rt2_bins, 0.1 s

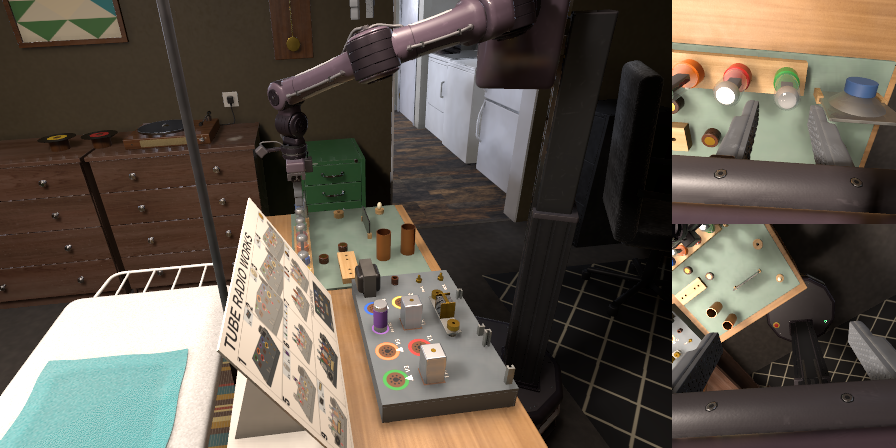R 437 87 574, 0 0 -100, 0 -100 0, 110. L 557 309 126, 0 0 -100, 47 -88 0, 42. Base. Camera 41 1250 595, 35 -81 -46, -93 -38 -5

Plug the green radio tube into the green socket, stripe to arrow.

0 128 128 128 128 128 128 0 129 128 127 128 128 128 157 128 128 128
